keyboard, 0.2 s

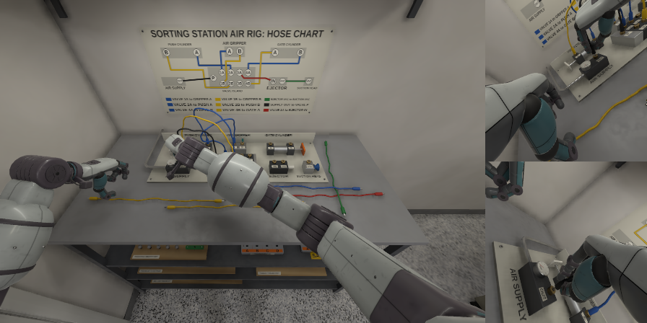R -261 568 610, -4 88 47, -68 -37 64, 0, tips 18 46 154, 35 68 157, 9 60 153. L -466 577 448, 1 100 5, -16 5 -98, 35, tips 23 -20 140, 23 -96 141, 8 -54 93. Base. Head 0 45. Camera 666, 0 71 71, 100 0 0

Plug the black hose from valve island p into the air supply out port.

R> f2 w3 thumb 1 4 -1 index 0 -2 -1 middle 0 -1 0
